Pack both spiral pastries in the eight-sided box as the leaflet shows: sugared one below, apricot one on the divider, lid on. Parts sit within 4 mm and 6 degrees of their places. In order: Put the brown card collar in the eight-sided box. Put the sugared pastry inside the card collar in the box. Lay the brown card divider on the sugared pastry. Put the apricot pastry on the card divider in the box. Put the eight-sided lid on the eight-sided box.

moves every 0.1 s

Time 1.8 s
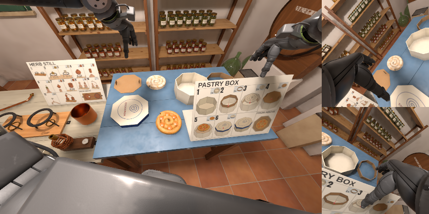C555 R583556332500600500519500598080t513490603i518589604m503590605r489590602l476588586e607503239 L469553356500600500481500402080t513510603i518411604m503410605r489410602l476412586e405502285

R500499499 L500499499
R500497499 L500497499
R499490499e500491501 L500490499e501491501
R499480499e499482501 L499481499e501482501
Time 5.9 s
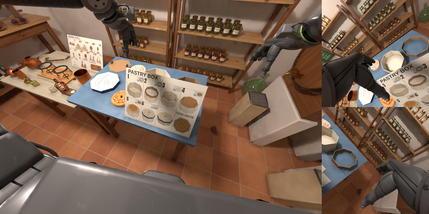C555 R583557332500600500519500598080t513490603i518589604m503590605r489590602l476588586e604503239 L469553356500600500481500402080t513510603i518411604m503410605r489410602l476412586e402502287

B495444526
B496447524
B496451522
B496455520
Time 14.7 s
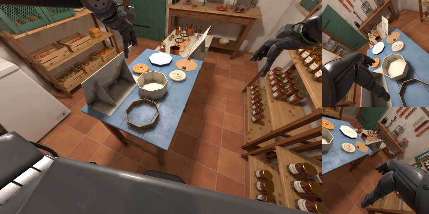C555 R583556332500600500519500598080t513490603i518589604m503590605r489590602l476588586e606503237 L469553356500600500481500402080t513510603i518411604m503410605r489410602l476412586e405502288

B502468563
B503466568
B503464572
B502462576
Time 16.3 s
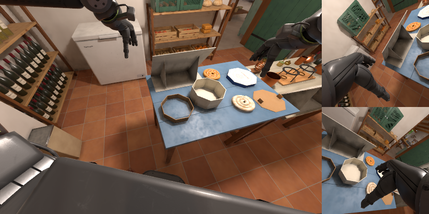C555 R583557332500600500519500598080t513490603i518589604m503590605r489590602l476588586e606503237 L469553356500600500481500402080t513510603i518411604m503410605r489410602l476412586e405502287

B501479542
B501483534
B500487526
B500492517
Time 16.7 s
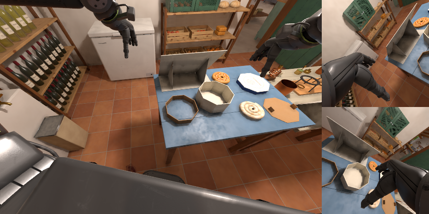C555 R583557332500600500519500598080t513490603i518589604m503590605r489590602l476588586e606503238 L469553356500600500481500402080t513510603i518411604m503410605r489410602l476412586e405502286

B500496509
hold
hold
hold
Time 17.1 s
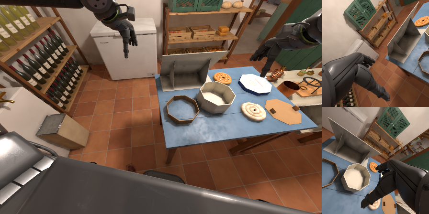C555 R583556332500600500519500598080t513490603i518589604m503590605r489590602l476588586e607503239 L469553356500600500481500402080t513510603i518411604m503410605r489410602l476412586e405502285

hold
hold
B500497503
B501488509
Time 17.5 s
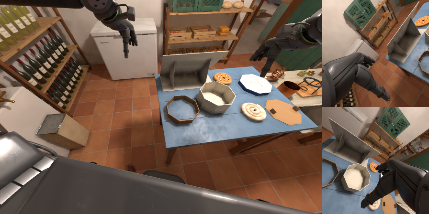C555 R584556332500600500519500598080t513490603i518589604m503590605r489590602l476588586e607503238 L469553356500600500481500402080t513510603i518411604m503410605r489410602l476412586e405502286

B502475518
B503464527
B505455534
B506447539
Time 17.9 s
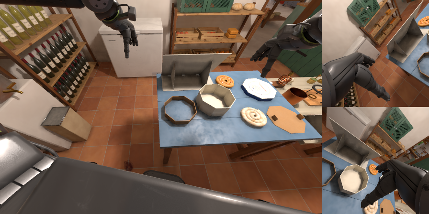C555 R584556332500600500519500598080t513490603i518589604m503590605r489590602l476588586e605503238 L469553356500600500481500402080t513510603i518411604m503410605r489410602l476412586e404502287

B506442543
B506441545
B506442544
B506445542
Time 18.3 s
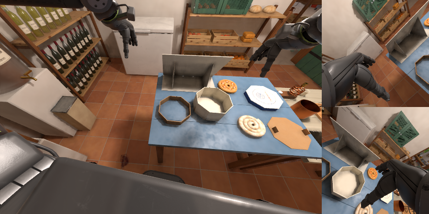C555 R583556332500600500519500598080t513490603i518589604m503590605r489590602l476588586e604503238 L469553356500600500481500402080t513510603i518411604m503410605r489410602l476412586e403502287

B505451537
B504459531
B503470523
B502481514
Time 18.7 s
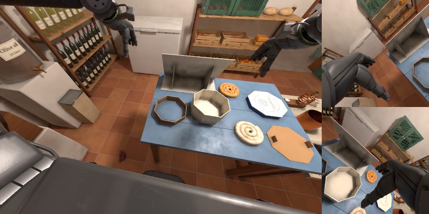C555 R583557332499600500519500598080t513490603i518589604m503590605r489590602l476588586e604503239 L468553356499600500481500402080t513510603i518411604m503410605r489410602l476412586e403502286

hold
hold
hold
hold
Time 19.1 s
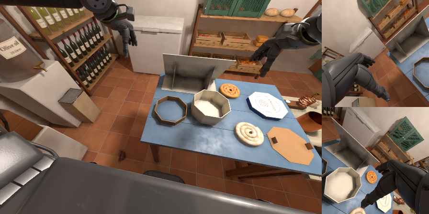C555 R583556332500600500519500598080t513490603i518589604m503590605r489590602l476588586e608503239 L469553356500600500481500402080t513510603i518411604m503410605r489410602l476412586e406502285

hold
hold
hold
hold
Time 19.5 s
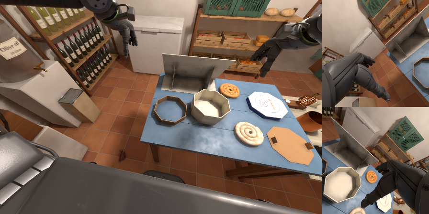C555 R583556332500600500519500598080t513490603i518589604m503590605r489590602l476588586e607503239 L469553356500600500481500402080t513510603i518411604m503410605r489410602l476412586e405502285

hold
L498500499
L496500500501500500500
L491501503503499500500
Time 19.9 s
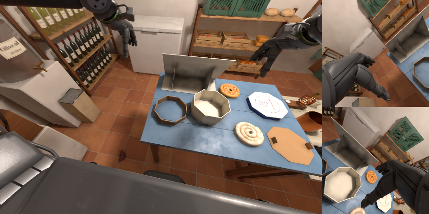C555 R583556332500600500519500598080t513490603i518589604m503590605r489590602l476588586e607503239 L468553356500600500481500402080t513510603i518411604m503410605r489410602l476412586e405502285

L483502505505498501500e494499493
L475504508507497501500e492499490
L468506509508497501500e489499486
L461509509509498501500e485501483
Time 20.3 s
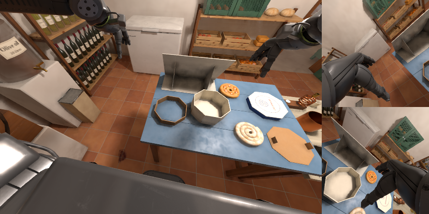C555 R583556332500600500519500598080t513490603i518589604m503590605r489590602l476588586e607503239 L461555359499600507484507402080t513510603i518411604m503410605r489410602l476412586e402502282

L456512507510498501500e482503480
L453515504511499501500e480505478
L452519499510501500500e478507475
L453523493510503498500e476510473
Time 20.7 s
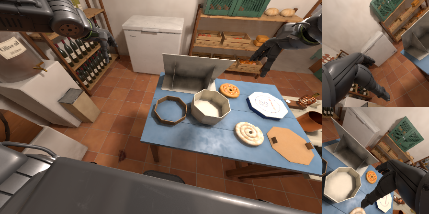C555 R583556332500600500519500598080t513490603i518589604m503590605r489590602l476588586e607503239 L443561362499598521484521403080t513510603i518411604m503410605r489410602l476412586e394504274

L456523487510504496500e473514469
L460518483512503493500e470520465
L467509482514503490500e469527462
L477503482515503488500e470534463
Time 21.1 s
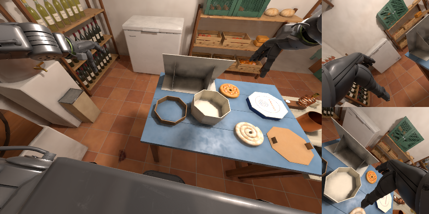C555 R584557332500600500519500598080t513490603i518589604m503590605r489590602l476588586e607503239 L430566358509593536483537409080t513510603i518411604m503410605r489410602l476412586e384511262

L492501481515506486500e472541468
L508502480514509484500e474546474
L526503478514514483500e478550483
L542503476513519483500e482552493
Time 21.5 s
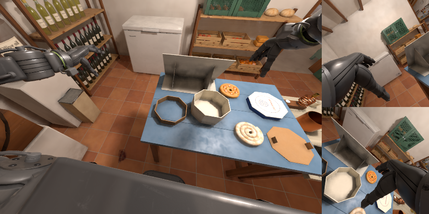C555 R584556332500600500519500598080t513490603i518589604m503590605r489590602l476588586e607503239 L432566352528583548482554417080t513510603i518411604m503410605r489410602l476412586e374526252

L557502472512524485500e487552503
L568500466511528486500e492549512
L576498461511532489500
L580497458512538493500
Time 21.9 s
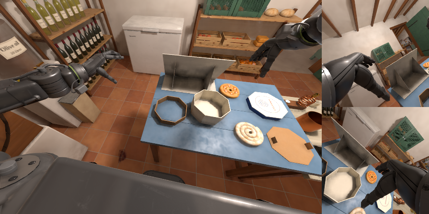C555 R584557332500600500519500598080t513490603i518589604m503590605r489590602l476588586e607503239 L458566340560567543467570437080t513510603i518411604m503410605r489410602l476412586e371544254

L578503460512543500500
L570514465512546509500
L558529472511545519500
Re499500501 L544541480510540529500e524508559
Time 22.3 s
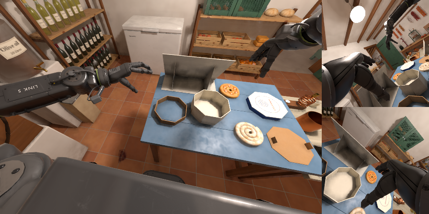C555 R584557332500600500519500598080t513490603i518589604m503590605r489590602l476588586e607503239 L480570328570568521438572469080t513510603i518411604m503410605r489410602l476412586e374554271

L529549488510534535500e526496556
L514551498510527540500
L502549506510520541500
L492543515511514541500
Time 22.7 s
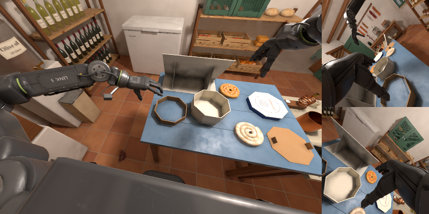C555 R583557332500600500519500598080t513490603i518589604m503590605r489590602l476588586e607503239 L486591326534594510406533507080t513510603i518411604m503410605r489410602l476412586e384552288

L486534521512509539500e525479531
L482525525513505535500e523477525
L481516525512502531500e522478521
L482509523511500525500e517482515
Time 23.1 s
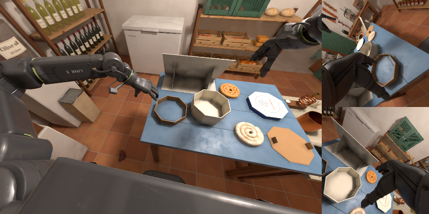C555 R583556332500600500519500598080t513490603i518589604m503590605r489590602l476588586e607503239 L479600335495597522401492515080t513510603i518411604m503410605r489410602l476412586e392545298

L486504518509499519500e515486512
L490502512506499512500e509491507
L495500506
L498499502502500502500
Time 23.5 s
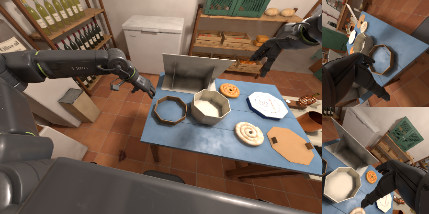C555 R583556332500600500519500598080t513490603i518589604m503590605r489590602l476588586e607503239 L475600340482594529403477513080t513510603i518411604m503410605r489410602l476412586e395542300

L500499499501500501500
hold
hold
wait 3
L499499498
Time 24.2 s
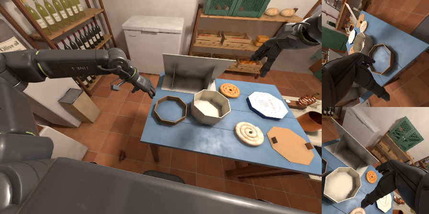C555 R583556332500600500519500598080t513490603i518589604m503590605r489590602l476588586e607503239 L475600340481594529404476513080t513510603i518411604m503410605r489410602l476412586e396541301

hold
hold
hold
L500499499
R503499499501502501500
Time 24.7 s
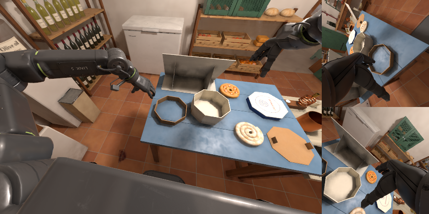C555 R583556332500600500519500598080t513490603i518589604m503590605r489590602l476588586e607503239 L475600339481594529404476513080t513510603i518411604m503410605r489410602l476412586e395541300

R508499498502505503500
R516499497505510506500
R523500495507514510500
R530500493510519514500
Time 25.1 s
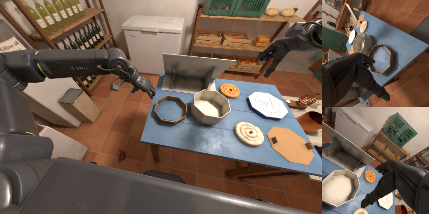C555 R588556332494600505529497596080t513490603i518589604m503590605r489590602l476588586e609505235 L475600339481594529404477513080t513510603i518411604m503410605r489410602l476412586e396541300

R535503491512524519500
R538506491514527523500e521527470
R538510490516529528500e522534469
R534515491517530534500e522541469
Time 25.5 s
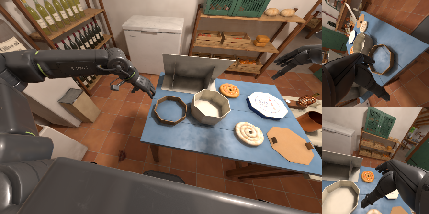C555 R600558330472593526558494581080t513490603i518589604m503590605r489590602l476588586e617514225 L475600339481594529404477513080t513510603i518411604m503410605r489410602l476412586e395541300

R526520492518530540500e522550471
R514525496518528545500e520558476
R501526502520523548500e517566483
R489518510525514542500e513570491
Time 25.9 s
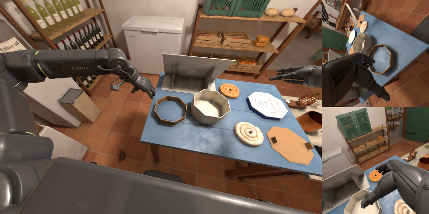C555 R606566330444555562580518557080t513490603i518589604m503590605r489590602l476588586e624534216 L475600340481594529404476513080t513510603i518411604m503410605r489410602l476412586e395541301

R475506517530502531500e509568501
R458493521534490517500e505566512
R444483519536480501500e502553520
R432476514537472485500e499539529
